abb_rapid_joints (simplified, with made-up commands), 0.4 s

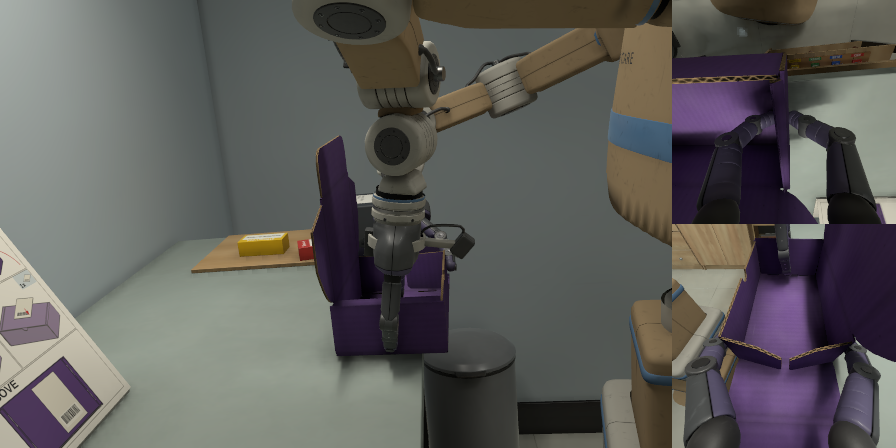R joints 68 34 -82 77 -50 33 126, 405 -74 44, -16 83 -53, 99 17 -4, 126, tips 0 -70 146, 0 76 145. L joints 103 10 -117 108 -64 -6 103, 374 128 25, 14 0 -99, -14 99 -2, 9, tips 0 11 143, 0 -15 145. Torso joints 442. Base. Camera 175 809 344, 34 -91 -24, -94 -32 -11
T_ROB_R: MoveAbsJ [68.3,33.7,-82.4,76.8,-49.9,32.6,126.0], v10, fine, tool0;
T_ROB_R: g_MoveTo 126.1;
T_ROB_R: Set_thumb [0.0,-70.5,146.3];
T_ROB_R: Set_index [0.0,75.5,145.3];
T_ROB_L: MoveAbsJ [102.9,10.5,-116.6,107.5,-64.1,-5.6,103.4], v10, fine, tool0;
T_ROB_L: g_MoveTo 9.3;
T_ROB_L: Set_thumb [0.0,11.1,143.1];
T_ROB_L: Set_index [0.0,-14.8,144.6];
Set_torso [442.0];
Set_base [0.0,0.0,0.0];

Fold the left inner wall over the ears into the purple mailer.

T_ROB_R: MoveAbsJ [68.3,33.6,-82.5,76.7,-50.0,32.8,126.0], v10, fine, tool0;
T_ROB_R: g_MoveTo 114.6;
T_ROB_R: Set_thumb [0.0,-50.4,150.3];
T_ROB_R: Set_index [0.0,47.5,152.3];
T_ROB_L: MoveAbsJ [102.7,12.7,-116.3,109.2,-62.8,-6.9,102.9], v30, fine, tool0;
T_ROB_L: g_MoveTo 0.0;
T_ROB_L: Set_thumb [0.0,-14.7,129.2];
T_ROB_L: Set_index [0.0,25.2,118.6];
